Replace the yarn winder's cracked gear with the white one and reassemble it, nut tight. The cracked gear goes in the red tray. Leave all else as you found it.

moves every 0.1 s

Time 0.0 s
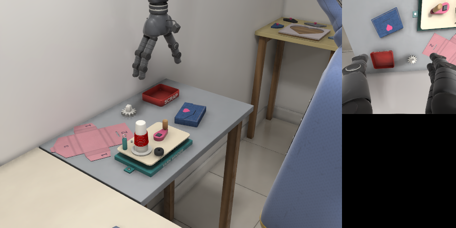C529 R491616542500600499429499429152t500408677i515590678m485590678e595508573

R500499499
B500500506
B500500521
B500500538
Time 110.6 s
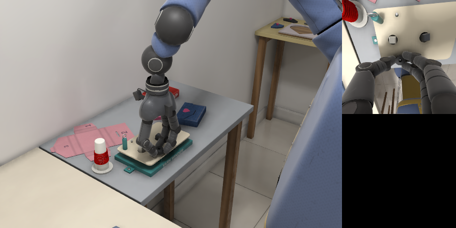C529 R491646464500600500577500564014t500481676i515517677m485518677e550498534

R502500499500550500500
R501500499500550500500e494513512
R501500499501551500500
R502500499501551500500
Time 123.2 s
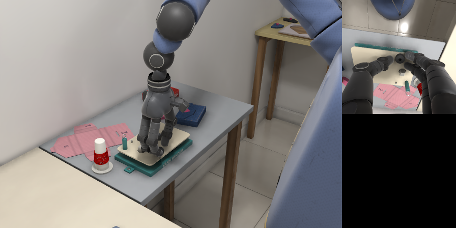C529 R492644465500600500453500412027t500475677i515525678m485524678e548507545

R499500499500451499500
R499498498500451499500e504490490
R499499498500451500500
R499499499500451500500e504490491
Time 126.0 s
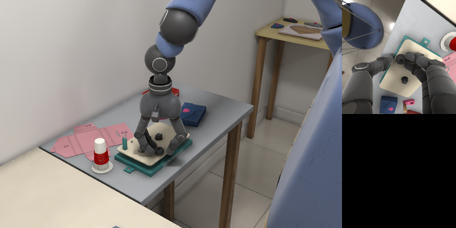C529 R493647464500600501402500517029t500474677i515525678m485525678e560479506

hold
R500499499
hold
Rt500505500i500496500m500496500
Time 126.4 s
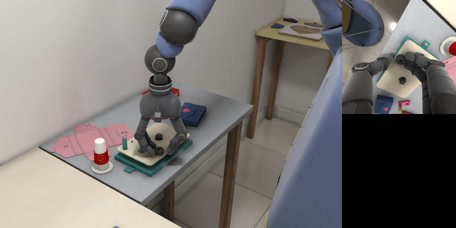C529 R493647464500600500401500513029t500474677i515524678m485525678e560479506

hold
R500499499500501500500t500505500i500496500m500496500
Rt500505500i500501500m500496500
R501499499500501500500t500505500i500501500m500496500
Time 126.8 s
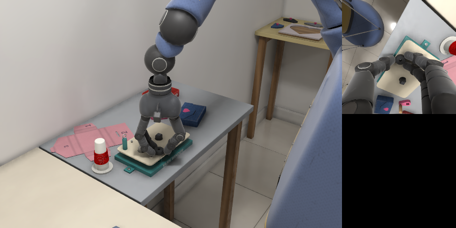C529 R493647464500600500401500514020t500480677i515522678m485521678e560479506

R501499498500502500500t500501500i500498500m500499500
R500499498500509500500t500506497i500493498m500495498
R500500498500522500500t500511495i500488496m500490496
R500500498500535500500t500513494i500488496m500488496e495506510
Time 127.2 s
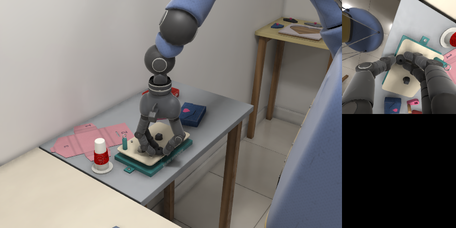C529 R493647464500600500406500535017t500481676i515521678m485520678e559480508

R500499498500544500500t500511496i500490497m500490497
R500499498500548500500t500512495i500490497m500490497
R499499498500550500500e493509516
R499499498501551500500
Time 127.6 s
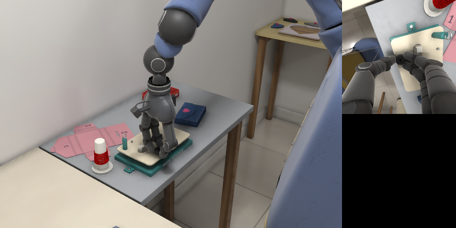C529 R492647464500600500452500588016t500481676i515520678m485519678e557483514

R500499498501551500500
R500499499500551501500e495510516
R500499499500551501500
R500499499500552500500
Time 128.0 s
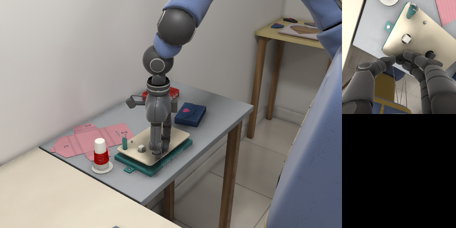C529 R492647464500600500524500597016t500481676i515520678m485519678e555487520

R500499500500552500500e494511515
R500499500501551500500
R500499500501551500500
R500499500500551500500e494512515
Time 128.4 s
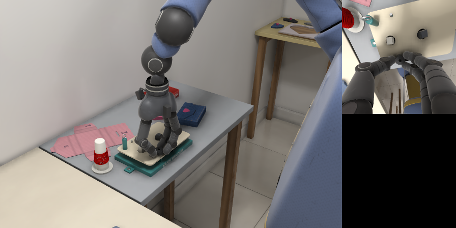C529 R491647464500600500584500554016t500481676i515519678m485518678e553492527

R501499500500552501500
R501499500501552501500e495511513
R501499500501551500500
R501499500500550500500e495511513
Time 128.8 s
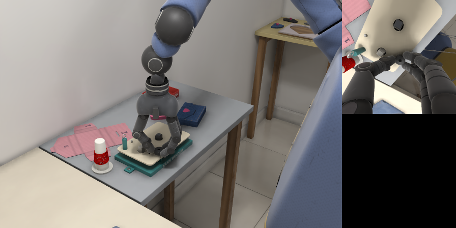C529 R491647465500600500598500482016t500480676i515519677m485518677e551496533

R502499500500550500500
R502499500500549500500e496511512
R502499500500549500500
R502499499501549500500e495511511
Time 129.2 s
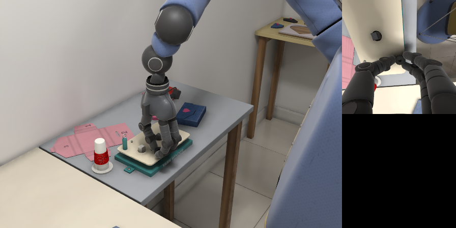C529 R491647465500600500562500422016t500480676i515519677m485518677e550501538

R502499499501549500500
R502499499501549500500e495511510
R502499499500549501500
R502499498500549501500e497510510
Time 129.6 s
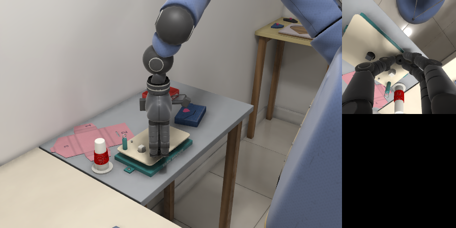C529 R492647465500600500495500400016t500480676i515519677m485518677e548505543

R502499498500549500500
R502498498500550500500e496510508
R502498498500549500500
R502499497500549500500e495511508
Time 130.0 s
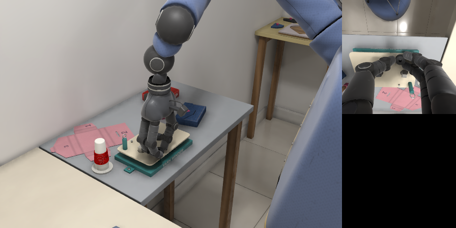C529 R493647465500600500430500428016t500481676i515519677m485519678e546510546

R501499497500548500500
R501498497501544500500
R501498497500536500500e497508505
R501499498500521500500
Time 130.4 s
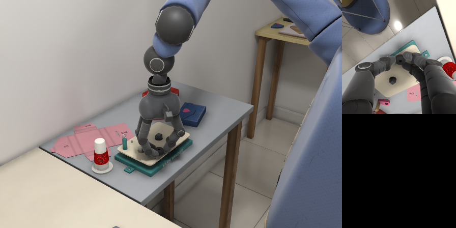C529 R493647465500600500402500478016t500481676i515519678m485519678e544514549

hold
hold
R500498498i500492497
R500497498500498500500t500506498i500496499m500496499
R500496499500494500500t500499500i500501500m500501500
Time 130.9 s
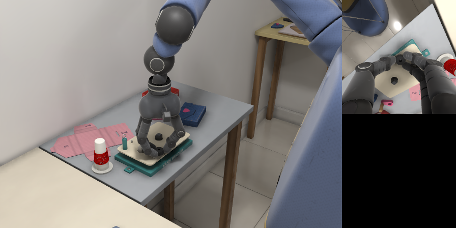C529 R493647465500600500402500480016t500481676i515519678m485519678e544514549

R500495499500482500500t500498500i500502500m500502500
R500494499500469500500t500497500i500502500m500503500e505491496
R500495499500459500500t500496500i500503500m500504500e506489494
R500496500500454500500t500496500e505490493
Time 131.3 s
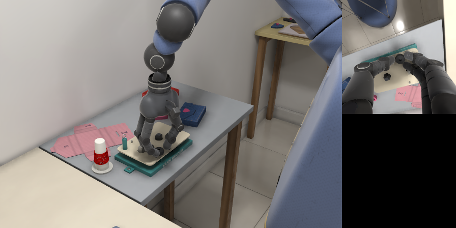C529 R493645465500600500417500444022t500478676i515522678m485522678e546510547

R499498500500451500500t500497500i500502500e505491494
R499498500500451500500t500498500
R499499499500451499500i500501500m500501500e503492492
R499499499500451499500t500499500
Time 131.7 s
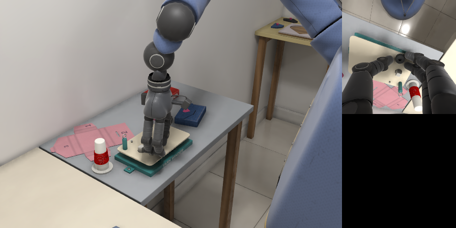C529 R492645465500600500474500403028t500474676i515524678m485524678e548506544

R499499499501450500500e503490490
R499499498500451500500e504490490
R499499498500451500500
R499499499500451500500e504491491
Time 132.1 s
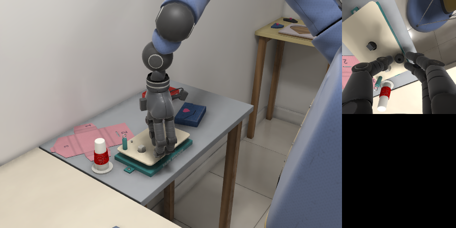C529 R492645465500600500545500411029t500474676i515525678m485525678e550501540

R499499499500451500500
R499498498500451500500e504489488
R500499497500451500500
R500499497500450500500e503490488
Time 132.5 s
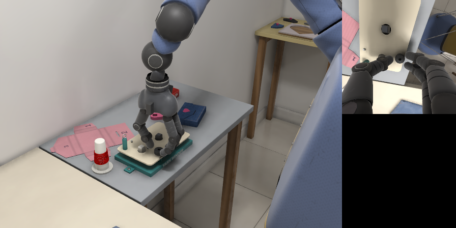C529 R491645465500600500593500462029t500474676i515525678m485525678e552497535

R500499498500450499500
R500499498500449499500e504490487
R501499497500449500500
R501499498500449500500e505490487
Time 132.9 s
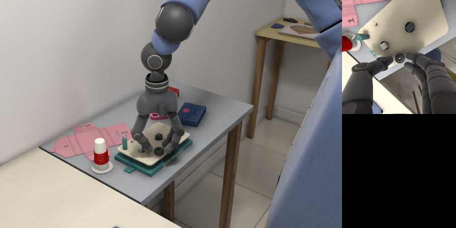C529 R491645464500600500594500535029t500474676i515525678m485525678e553492529

R501499498500449500500
R501499498500448500500e504491487
R502499498500448500500
R502499498500449499500e505490486
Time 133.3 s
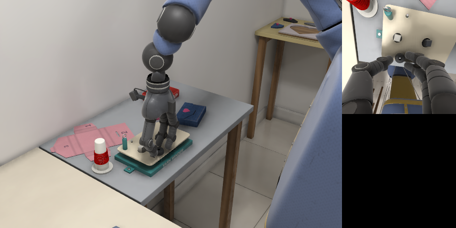C529 R492645464500600501544500590029t500474676i515525678m485525678e555488523

R502499499500449499500
R501499499500449500500e505491486
R501499499500449500500
R502499499500449499500e505492485
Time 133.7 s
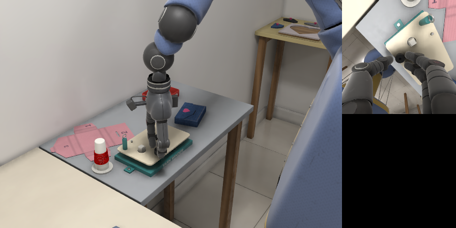C529 R492645464500600501471499596029t500474676i515525678m485525678e558484517

R502499499500449499500
R501500500500449500500e504493485
R501501500500450500500
R501503500500454499500e500495486
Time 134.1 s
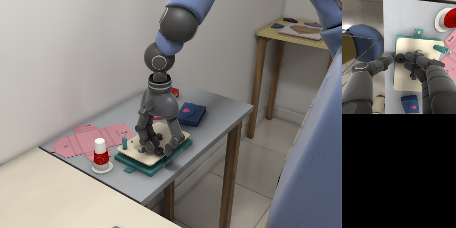C529 R493645464500600501414499551029t500474676i515525678m485525678e560480510

R501505500500460499500
R500503500500473500500e499498491
hold
R500499499500498500500
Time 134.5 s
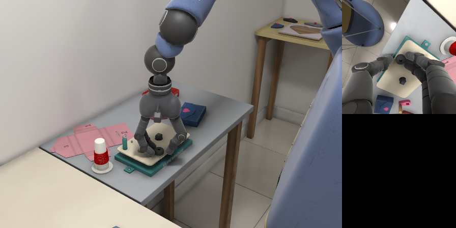C529 R493647464500600501401500513029t500474676i515525678m485525678e560479506

hold
Rt500501500i500498500m500498500
Rt500504500i500495500m500495500
Rm500495500
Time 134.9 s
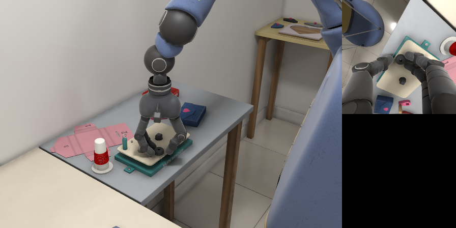C529 R493647464500600500401500513026t500475676i515523678m485523678e560479506

Rt500504500i500495500m500495500
R500499498500501500500t500504500i500499500m500498500
R501499498500502500500t500504501m500500499
R501499499500503500500t500504500
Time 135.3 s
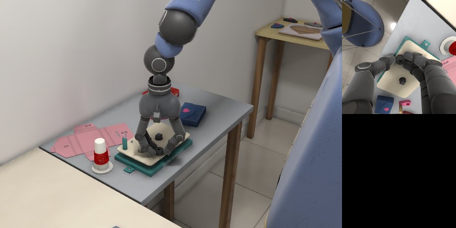C529 R493647464500600500401500515019t500480677i515521678m485521678e560479506

R500499499500512500500t500502499i500496499m500495499
R500499498500526500500t500506497i500491498m500490498
R500500498500538500500t500508496i500490497m500490497e495506511
R500500498500545500500t500509496m500491497
